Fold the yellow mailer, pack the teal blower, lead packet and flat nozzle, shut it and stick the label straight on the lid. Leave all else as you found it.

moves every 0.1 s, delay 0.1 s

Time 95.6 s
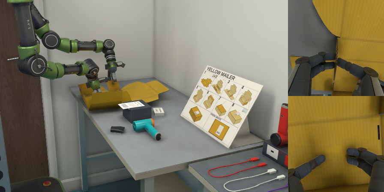C518 R438658695526596505530497405047t500468629i512532631m488531630e374585612 L452645738506600502531500405000t500508629i512492630m488492631e362576723

L476499492502500492500
L476501492503500491500
L477504493504500487500
L477507493505500484500
L478509493506500481500
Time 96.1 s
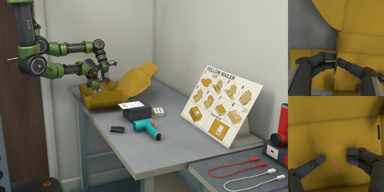C518 R438658695526596505530497405047t500468629i512532631m488531631e374585612 L444644735521598507532500405000t500507629i512492629m488492631e344583716

L478512493506500480500
L479514494507500479500
L480516494507500479500
L483516495507500479500
L486515496507500480500
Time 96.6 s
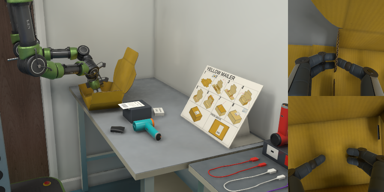C518 R438658695526596505530497405047t500468629i512532631m488531631e374585612 L437648732549586516532500405000t500507629i512492629m488492631e324585708

L490512498505500486500
hold
hold
hold
hold
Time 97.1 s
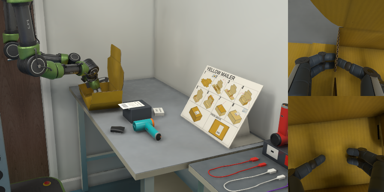C518 R438658695526596505530497405047t500467629i512532631m488531631e374585612 L434651732562576521532500405000t500507629i512492629m488492631e318585706

R500490496 L498502501
R501470492 Lt500493496i500505499m500507495
R502451489 L498502502
R504441485499500499500t500506498
R508443475503499500500t500511496
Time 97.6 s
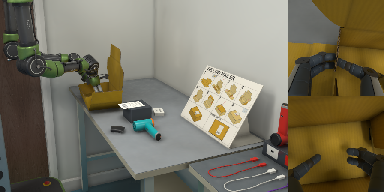C518 R439648693526596503530494405059t500455634i512532631m488531631e372585610 L434651733561576520532500405000t500507629i512493629m488492631e317585706

R513450465506498500500t500511496 L498502499
R519459454509497501500
R522466447510497501500
R524471443512497501500
R524476442512497501500
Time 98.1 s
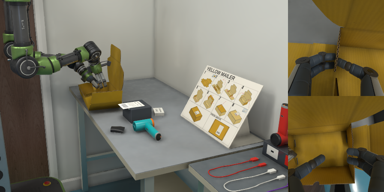C518 R446629676525596514533505406047t500467630i512532631m488531631e365585605 L434651732561576520531500405000t500507629i512493630m488492631e318585706

R525482441511497500500
R526488440509497500500
R527496439508497500500
R528503439507497500500
R527511442507497500500
